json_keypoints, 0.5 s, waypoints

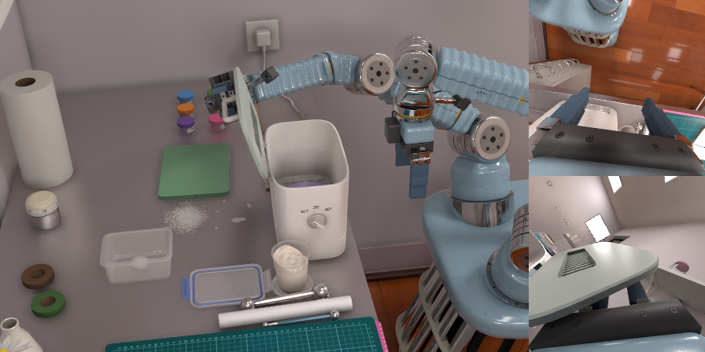R 666 124 1018, 13 90 41, 23 -43 87, 32. L 349 259 908, 0 0 -100, 0 100 0, 94. Camera 667 1432 1719, -4 -83 -55, -99 9 -6
{"right": {"points": [650.9, 15.6, 968.8, 660.3, 135.1, 995.4, 672.0, 113.0, 1040.6]}, "left": {"points": [349.5, 258.6, 1028.2, 349.3, 315.6, 908.1, 349.3, 201.6, 908.2]}}

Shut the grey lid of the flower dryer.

{"right": {"points": [651.9, 26.6, 972.1, 661.2, 145.7, 1000.4, 672.8, 122.9, 1045.3]}, "left": {"points": [349.4, 258.5, 1028.2, 349.2, 315.5, 908.2, 349.3, 201.5, 908.2]}}
